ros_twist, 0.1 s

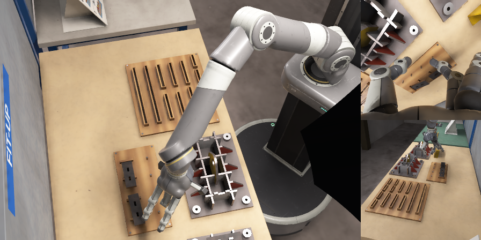R 689 -111 111, 0 0 -100, 99 11 0, 45, tips 0 -35 176, 30 124 157, 0 33 178, -30 125 157. Base. Camera 1134 242 1477, -41 -33 -85, -66 75 3

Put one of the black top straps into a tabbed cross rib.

twist: {linear: {x: 0.140, y: -0.120, z: -0.033}, angular: {x: 0.02, y: -0.05, z: -0.99}}
gripper: {position: 0.045}
thumb: {thumb_x: 0.000, thumb_y: 0.000, thumb_z: 0.000}
index: {index_x: 0.000, index_y: 0.000, index_z: 0.000}
middle: {middle_x: 0.000, middle_y: 0.000, middle_z: 0.000}
ring: {ring_x: 0.000, ring_y: 0.000, ring_z: 0.000}
cmd_vel: {linear: {x: 0.000, y: 0.000}, angular: {z: 0.00}}
